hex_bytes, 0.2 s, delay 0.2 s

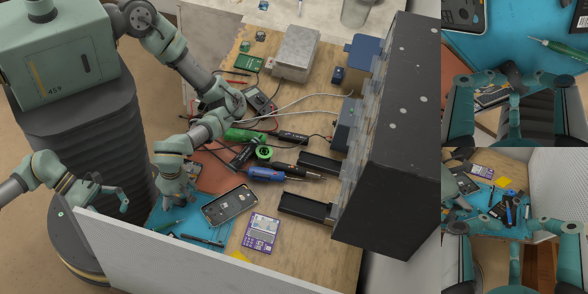R -249 1119 552, 78 50 -38, -51 15 -85, 44, tips 0 -30 132, 26 15 133, -26 15 132. L -120 1245 691, 0 100 0, -32 0 -95, 29, tips 0 22 133, 20 -11 133, -19 -11 133. Base. Camera 1259, 1 82 58, 100 -1 0

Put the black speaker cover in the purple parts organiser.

800800800800800800B158008008008008008008008008008047D08107197F881DBD280082180081D7F28037E47F37FA800800800
